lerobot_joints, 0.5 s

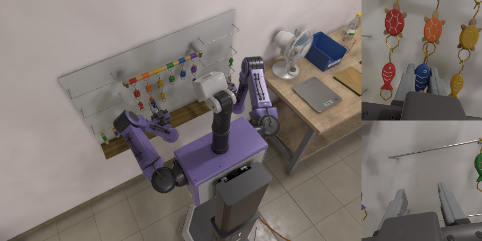R joints 118 21 -5 114 -67 127 -50, 570 -341 287, 97 -1 26, -1 -100 0, 52. L joints 111 9 32 113 -51 129 -80, 578 91 319, 97 -1 26, -1 -100 0, 23. Torso joints 786. Base. Camera -372 308 1445, 55 -21 -81, -47 -88 -9
{"right_j1.pos": 117.9, "right_j2.pos": 21.3, "right_j3.pos": -4.9, "right_j4.pos": 114.4, "right_j5.pos": -67.1, "right_j6.pos": 127.2, "right_j7.pos": -50.0, "right_grip.pos": 56, "left_j1.pos": 111.1, "left_j2.pos": 8.8, "left_j3.pos": 31.8, "left_j4.pos": 112.7, "left_j5.pos": -51.0, "left_j6.pos": 128.7, "left_j7.pos": -79.7, "left_grip.pos": 25, "t1.pos": 786.1, "forward.pos": 0.0, "left.pos": 0.0, "turn_left.pos": 0.0}

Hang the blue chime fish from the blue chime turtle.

{"right_j1.pos": 115.8, "right_j2.pos": 28.0, "right_j3.pos": -15.5, "right_j4.pos": 104.2, "right_j5.pos": -71.9, "right_j6.pos": 122.8, "right_j7.pos": -36.3, "right_grip.pos": 56, "left_j1.pos": 102.6, "left_j2.pos": -6.9, "left_j3.pos": 43.3, "left_j4.pos": 96.0, "left_j5.pos": -42.5, "left_j6.pos": 127.5, "left_j7.pos": -88.2, "left_grip.pos": 20, "t1.pos": 786.4, "forward.pos": 0.0, "left.pos": 0.0, "turn_left.pos": 0.0}
